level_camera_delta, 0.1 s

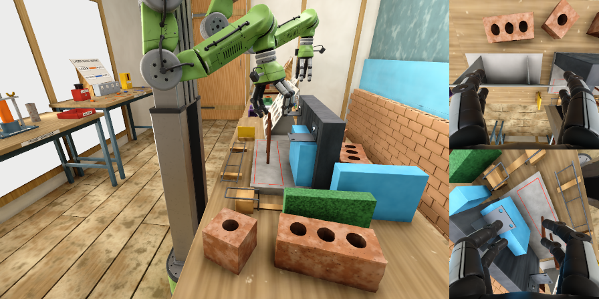R 153 170 685, 20 98 -4, -78 18 60, 65, tips 18 -43 147, 18 38 146, -18 38 147, -18 -38 146. L 394 116 1157, 0 100 0, -16 0 -99, 126, tips 18 74 147, 18 -74 147, -18 -74 147, -18 74 147. Base. Camera 1167, -1 40 92, 100 3 0

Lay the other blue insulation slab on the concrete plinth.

R552473498503517496506t500500500i500506500m500506500r500494500 L500500500500500500500 B500500500
